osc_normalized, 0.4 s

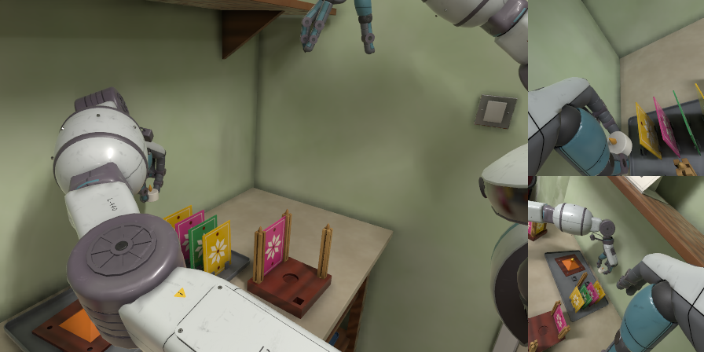R 598 -418 1397, 0 0 -100, 82 57 0, 119, tips 21 -14 152, 30 130 154, 6 130 155. L 952 -141 1031, 1 0 -100, -29 96 0, 18, tips 21 -30 153, 23 -82 154, 9 -55 80. Base. Camera 283 417 1411, 48 -80 -37, -85 -53 4

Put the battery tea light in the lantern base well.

[0.000, 0.000, 0.000, 0.000, 0.000, 0.000, -1.00, 0.000, 0.000, 0.000, 0.000, 0.000, 0.000, 0.000, 0.000, 0.000, -0.557, -0.213, 0.007, 0.005, 0.000, -0.039, 0.94, 0.000, 0.000, 0.000, 0.000, 0.000, 0.000, 0.000, 0.000, 0.000, 0.000, 0.000, 0.000]
